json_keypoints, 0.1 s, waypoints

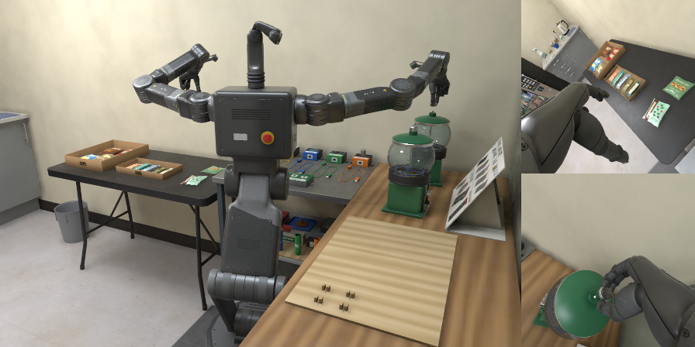R 477 -700 372, -1 0 -100, 95 -30 -1, 22, tips 15 26 124, 23 63 125, 6 62 125, -10 43 56, -22 42 51. L 428 428 404, 0 0 -100, -54 -84 0, 96, tips 15 12 123, 24 -104 125, 6 -106 125, -10 -40 66, -21 -39 60. Base. Camera -1524 -365 718, 92 21 -33, 22 -98 -2
{"right": {"points": [477.7, -699.4, 491.6, 456.7, -693.7, 371.8, 496.4, -706.0, 371.4], "thumb": [15.1, 26.2, 124.2], "index": [23.3, 63.2, 125.2], "middle": [5.9, 62.5, 125.0], "ring": [-10.0, 43.4, 55.8], "little": [-21.7, 41.8, 50.9]}, "left": {"points": [427.6, 427.8, 523.7, 396.4, 379.4, 403.5, 459.2, 477.0, 403.9], "thumb": [15.4, 12.3, 122.7], "index": [23.7, -104.2, 124.8], "middle": [6.0, -106.0, 124.9], "ring": [-9.8, -40.4, 65.7], "little": [-21.4, -38.7, 59.9]}, "base": [0.0, 0.0, 0.000]}

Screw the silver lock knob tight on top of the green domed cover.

{"right": {"points": [480.4, -699.9, 481.8, 466.5, -696.7, 361.9, 492.4, -704.7, 361.7], "thumb": [17.1, 48.3, 118.2], "index": [21.3, 53.2, 122.2], "middle": [5.9, 50.5, 120.0], "ring": [-10.2, 43.7, 55.5], "little": [-20.9, 40.9, 50.9]}, "left": {"points": [428.4, 428.1, 523.2, 397.3, 379.7, 403.0, 460.0, 477.3, 403.4], "thumb": [15.4, 12.4, 122.7], "index": [23.8, -104.9, 123.5], "middle": [6.0, -106.2, 124.9], "ring": [-9.8, -40.5, 65.3], "little": [-21.3, -38.6, 59.8]}}
